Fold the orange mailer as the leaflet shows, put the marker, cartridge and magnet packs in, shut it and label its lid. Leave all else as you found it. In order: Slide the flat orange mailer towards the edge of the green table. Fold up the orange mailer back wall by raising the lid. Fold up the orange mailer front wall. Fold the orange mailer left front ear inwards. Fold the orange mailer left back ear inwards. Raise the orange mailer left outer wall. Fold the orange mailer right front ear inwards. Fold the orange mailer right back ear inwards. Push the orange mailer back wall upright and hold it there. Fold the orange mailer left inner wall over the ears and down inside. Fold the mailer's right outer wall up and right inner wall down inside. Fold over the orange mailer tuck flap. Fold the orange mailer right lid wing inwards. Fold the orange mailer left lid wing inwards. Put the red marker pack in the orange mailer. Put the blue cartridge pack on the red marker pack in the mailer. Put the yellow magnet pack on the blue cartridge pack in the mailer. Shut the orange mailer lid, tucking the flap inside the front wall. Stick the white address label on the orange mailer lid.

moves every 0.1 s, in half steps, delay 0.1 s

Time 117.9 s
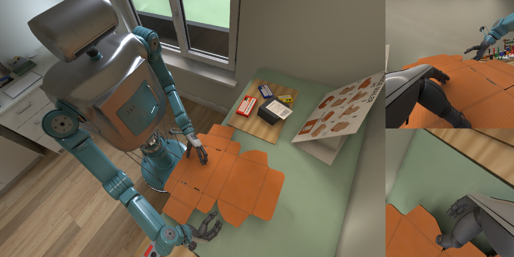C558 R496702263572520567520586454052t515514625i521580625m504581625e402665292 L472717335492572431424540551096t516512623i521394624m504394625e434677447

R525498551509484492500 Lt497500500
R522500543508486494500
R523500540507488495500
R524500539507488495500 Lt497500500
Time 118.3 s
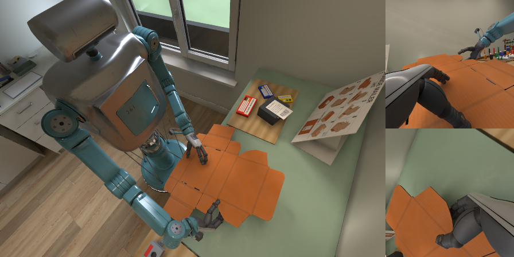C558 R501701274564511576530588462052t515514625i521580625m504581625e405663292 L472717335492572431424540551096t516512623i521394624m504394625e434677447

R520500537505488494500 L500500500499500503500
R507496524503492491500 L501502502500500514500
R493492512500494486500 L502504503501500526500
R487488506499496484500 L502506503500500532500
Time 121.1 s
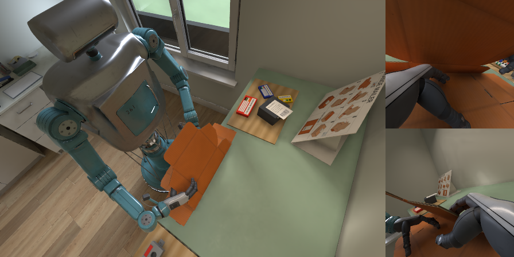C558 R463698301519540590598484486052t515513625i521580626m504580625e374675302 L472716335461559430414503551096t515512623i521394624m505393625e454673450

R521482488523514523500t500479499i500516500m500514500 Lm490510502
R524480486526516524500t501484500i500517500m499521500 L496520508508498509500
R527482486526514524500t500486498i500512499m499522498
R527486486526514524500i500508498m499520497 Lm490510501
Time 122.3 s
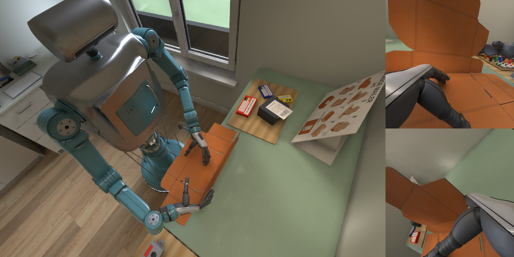C558 R480690292540503591581545463096t515487623i521606624m504607625e382674300 L472715335461559429414503550096t515512623i521394624m504393625e454673450

R539510476522516526500 Lm490511500
R537514472524514527500t500501500
R524518457518516526500
R503516433511520524500
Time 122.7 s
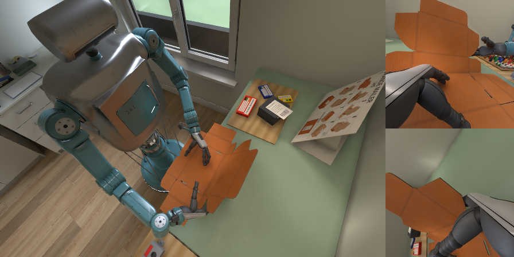C558 R488691286550496586567565464096t515488623i521606624m504606625e388672297 L472715335461559429414503551096t515512623i521394624m504393625e454673450

R479514420502520518500 L492506520503496505500
R459508419492512510500 L487478541494490502500
R446502438480498499500 L485468563477482499500m493509501
R439496467467478486500 L487476584461476493500m499501501
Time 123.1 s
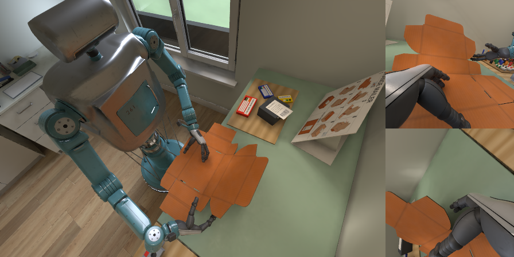C558 R483694270559502581555571457096t515488623i521606624m504606625e387669291 L471712340464556425412506547096t515512623i521394624m495402625e450673454

R442492493461464478500 L487496598452472487500m507493500
R451490514461456475500 L488508603448470484500m508491500
R460492527463452474500 L487518598447472483500m507493499
R473494535462452473500 L490524592450472483500
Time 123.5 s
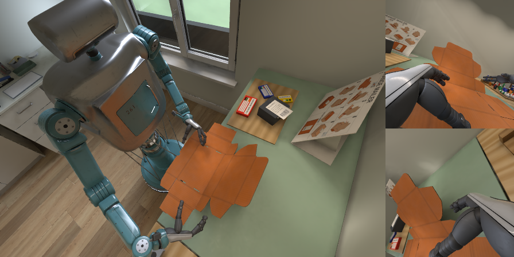C558 R471693270538519591576549458096t515488623i521606624m504606625e381667286 L469710359485529406406526523096t515512623i521394624m501396626e428671465

R485494539462452473500 L492532571460478488500m502499500e468512464
R493494543463452474500 L498542543476486492500
R500496546463452474500 L509542513488494496500
R508498550462452473500 L527530489494498499500
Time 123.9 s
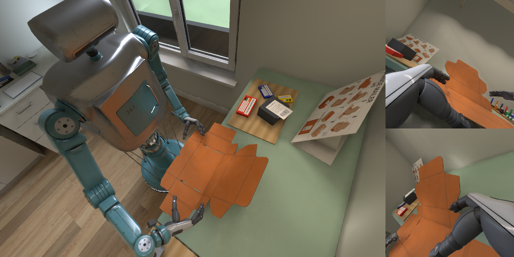C558 R467692279512539591595523478096t515488623i521606624m504606625e382666284 L469717371499506400407537503096t515512623i521394624m504394626e421673459

R513500554462452473500 L539514476
R516500555463452474500 L546502471
R518502555463452474500 L536498478
R521502556463454474500 L518498488
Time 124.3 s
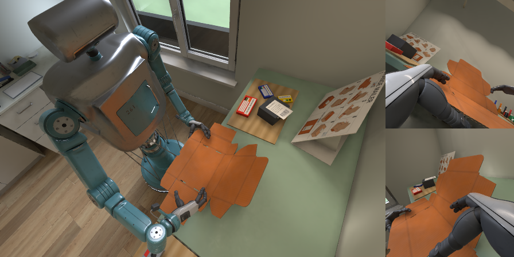C558 R469693289491563577600502509096t515488623i521606624m504606625e387665284 L477719367499504400407537502096t515512623i521394624m504394626e427676452

R521502559463454474500
R519502560463452474500
R516506559462452473500
R516512559464454472500
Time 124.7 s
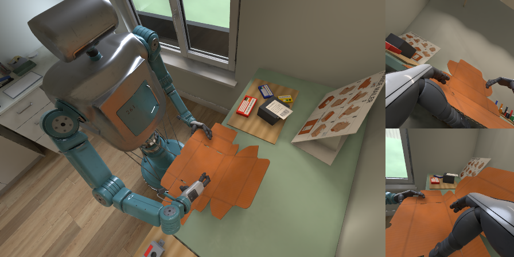C558 R473695301482584552589491544096t515488623i521606624m504606625e393664285 L478719366499505400407537502096t515512623i521394624m504394626e429676451

R513522559465454473500
R511534558463452474500
R506556554464456476500
R502582545468462478500
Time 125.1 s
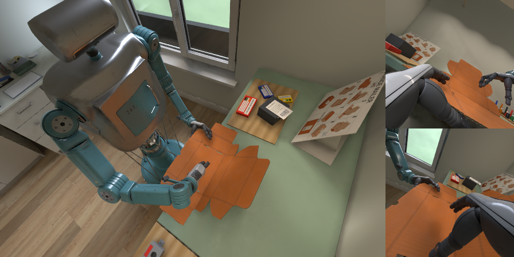C558 R476701312488597522567492574096t515488623i521606624m504606625e398665288 L478719366499505400407537502096t515512623i521394624m504394626e429676451

R497576531477472484500
R497540517490486492500
R499510503498496497500
R500500500
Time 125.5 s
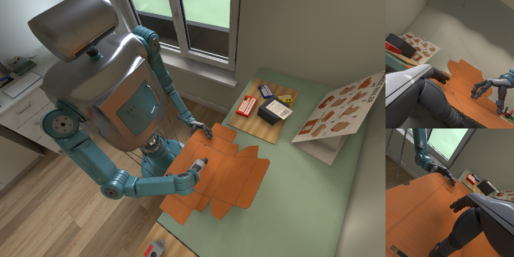C558 R476713317494600507553497585096t515488623i521606624m504606625e398667292 L478719366499505400407537502096t515512623i521394624m504394626e429676451

hold
hold
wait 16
R500506500
R501514502500502500500
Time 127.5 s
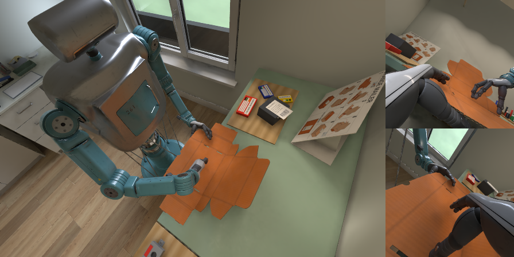C558 R476713317495600507553497585096t515488623i521606624m504606625e398667292 L478719366499505400407537502096t515512623i521394624m504394626e429676451

R501518502
R501518502
R501516502501502502500
R499516503 L500496500503500501500
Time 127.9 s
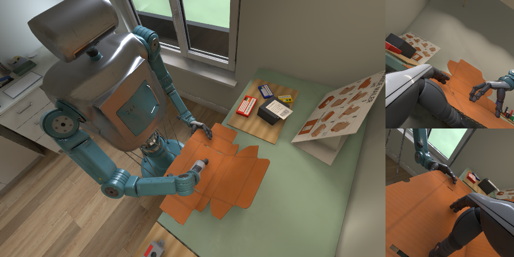C558 R476717317495600507554497584096t515488623i521606624m504606625e398667293 L478719366499505400407537502096t515512623i521394624m504394626e429676451

R499522503 L508482497509504506500
R499526503498502501500 L515468494515508511500
L517462489523510516500
R494526499t500502501m499503501 L515464483527510518500
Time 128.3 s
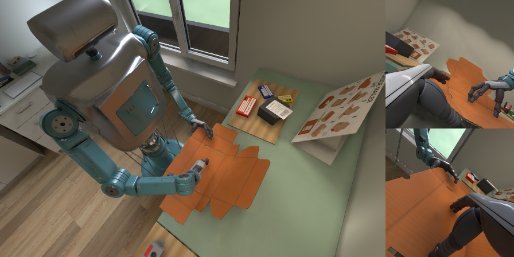C558 R477717318496600508555496583096t515486622i521606624m505604625e398668294 L480715365495513401406532509096t513513622i521394624m504394626e428675456

Rt500503501 L514466478528508517500t503499501
L514472478530506516500t504498501
Rt500504501m499504501 L516474474532504512500t505497501
Rm499505501 L520476472532504512500t506496502
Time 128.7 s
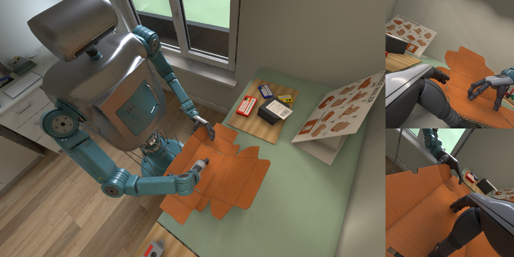C558 R477717318497600508555495583096t515486622i521606624m505604625e398668294 L482710362487532406404518520096t512515622i521394624m504394626e431671466

Rt500505501 L526478468532504512500t506496502
L531480464532504512500t506496502
Rt500505501m498505501 L538482460530504509500t506497501
Rt500506501m498505500 L542486459528506505500t506497501
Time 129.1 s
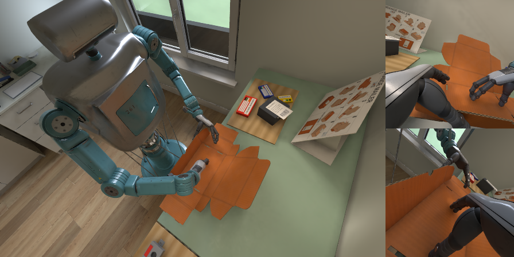C558 R477717317497600507555496583096t515487622i521606624m505606625e397668294 L487707356480552417404505526096t514512623i521394624m504394626e440670467

L547494458524510500500
L547502458522514497500
L546512461521514495500t502497501
L543518464520514494500
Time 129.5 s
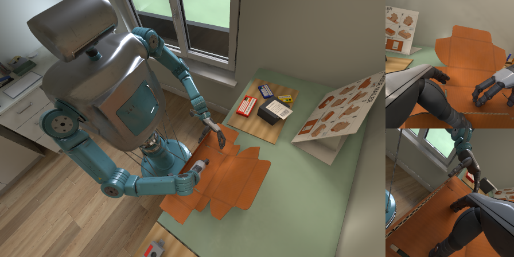C558 R477717317496600507555496583096t515489623i521606624m504607625e398668294 L495706349474565429406500535096t518514622i521394624m504394626e456669460

Rt500505501 L529514475514508495500
L517508489t499492502
Rm500500501 Lt498491503
hold
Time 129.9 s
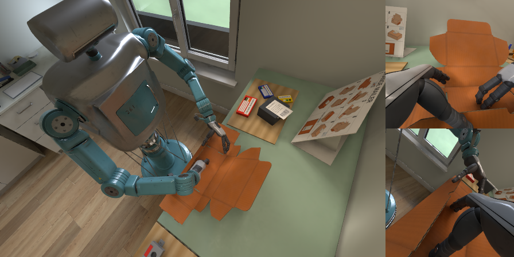C558 R477717317496600507555497583096t515488622i521606624m503609625e398668294 L498708346472571435408499539096t519515622i521394624m504394626e465667455

Lt497491502
Rm500499501
Lt497492502
Rm500498501
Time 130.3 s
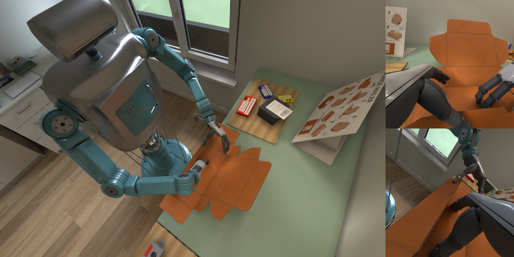C558 R477717317496600507555497583096t515488622i521606624m504609625e398668294 L498708346472571435408499539096t517513623i521394624m504394626e465667454

Lt497492502
Rm500497501
Lt497491502
Lt497493501
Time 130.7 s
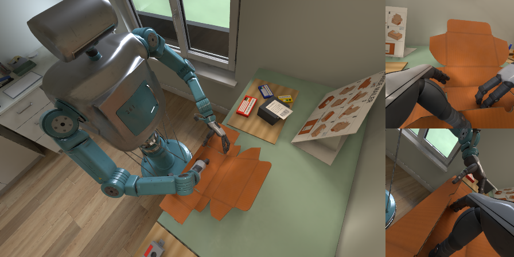C558 R477717317496600507555496583096t515487622i521606624m504608625e398668294 L498708346472571435408499539096t516512623i521394624m504394626e465668454

Rm501497502 Lt496494501
Rm501496502 Lt496495500
Lt497496500
Lt497496500
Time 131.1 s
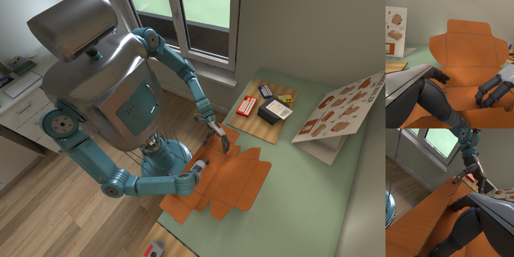C558 R477717317497600507556496583096t516487622i521606624m504608625e398668294 L498708345472571435408499539096t515511623i521394624m504394626e464668454

Rm500495502 Lt497496500
Rt499506501
Lt498496501
Rm500494502
